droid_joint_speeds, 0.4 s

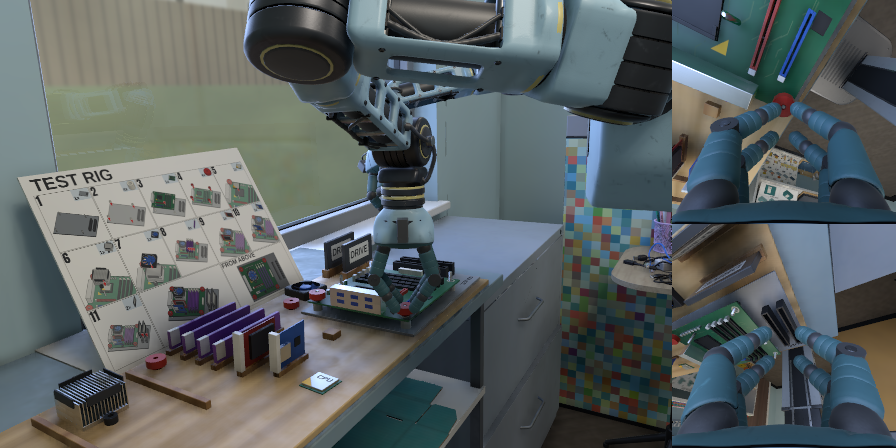R joints 97 30 -106 73 -61 90 -28, 489 -141 134, -35 14 -93, -38 -92 0, 23, tips 19 -20 131, 19 19 131, -19 19 131, -19 -19 131. L joints 106 40 -123 128 -92 68 -69, 339 134 64, -2 6 -100, -90 -44 0, 8, tips 19 14 131, 19 -11 130, -19 -14 131, -19 13 131. Torso joints 677. Base. Camera -4 783 342, 56 -80 -22, -82 -56 -5

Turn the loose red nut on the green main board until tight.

[0.00, 0.00, 0.00, 0.00, 0.00, 0.00, 0.00, 0.79, 0.000, 0.000, 0.000, 0.000, 0.000, 0.000, 0.000, 0.000, 0.000, 0.000, 0.000, 0.000, 0.04, -0.02, -0.04, 0.00, -0.12, -0.06, -1.60, 0.79, 0.000, 0.000, 0.000, 0.000, -0.007, 0.002, 0.000, 0.000, 0.000, 0.000, 0.000, 0.000, 0.000, 0.000, 0.000, 0.000]
